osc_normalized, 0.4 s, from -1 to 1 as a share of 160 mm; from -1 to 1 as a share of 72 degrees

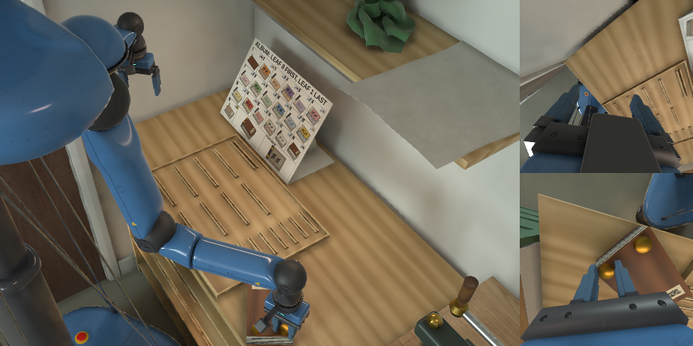R 130 -597 867, 0 1 -100, 8 100 1, 31. L 596 125 1026, 0 0 -100, 26 -96 0, 94. Base. Camera -533 -852 2136, 63 31 -72, 45 -89 1

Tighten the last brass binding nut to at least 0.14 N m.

[0.001, -0.001, 0.003, -0.004, -0.003, 0.702, 0.34, 0.000, 0.000, 0.000, 0.000, 0.000, 0.000, -1.00, 0.000, 0.000, 0.000]
